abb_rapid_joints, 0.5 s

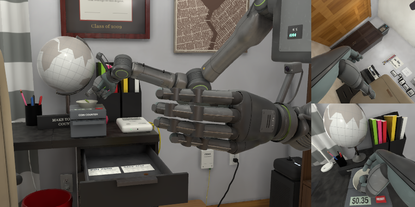R joints 23 36 86 -15 -81 123, 720 -660 291, 71 -21 -67, -28 -96 0, 9, tips 21 35 128, 21 72 130, 8 53 80, -12 49 72, -25 48 65. L joints -3 14 121 -21 -23 119, 627 325 408, 86 -51 8, -50 -86 -14, 114, tips 18 13 147, 25 -124 148, 5 -124 149, -15 -125 145, -33 -123 122. Torso joints 747. Camera 787 824 482, -24 -96 -15, -97 25 0
T_ROB_R: MoveAbsJ [22.6,36.2,85.7,-14.8,-80.6,123.1], vmax, fine, tool0;
T_ROB_R: g_MoveTo 9.3;
T_ROB_R: Set_thumb [20.6,35.4,128.0];
T_ROB_R: Set_index [21.2,72.4,130.1];
T_ROB_R: Set_middle [7.9,52.6,80.5];
T_ROB_R: Set_ring [-11.9,49.3,71.8];
T_ROB_R: Set_little [-25.4,47.9,64.8];
T_ROB_L: MoveAbsJ [-2.7,13.9,120.9,-21.2,-22.6,119.2], vmax, fine, tool0;
T_ROB_L: g_MoveTo 114.2;
T_ROB_L: Set_thumb [17.9,12.6,147.0];
T_ROB_L: Set_index [25.1,-124.1,148.4];
T_ROB_L: Set_middle [4.7,-124.5,149.1];
T_ROB_L: Set_ring [-14.9,-125.3,144.7];
T_ROB_L: Set_little [-33.4,-123.0,122.4];
Set_torso [746.6];

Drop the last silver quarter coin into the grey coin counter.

T_ROB_R: MoveAbsJ [21.4,39.7,95.1,-11.2,-88.8,121.7], vmax, fine, tool0;
T_ROB_R: g_MoveTo 28.0;
T_ROB_R: Set_thumb [19.4,22.0,128.3];
T_ROB_R: Set_index [19.6,87.0,128.9];
T_ROB_R: Set_middle [7.9,52.3,87.2];
T_ROB_R: Set_ring [-11.8,47.7,76.9];
T_ROB_R: Set_little [-25.5,46.8,70.3];
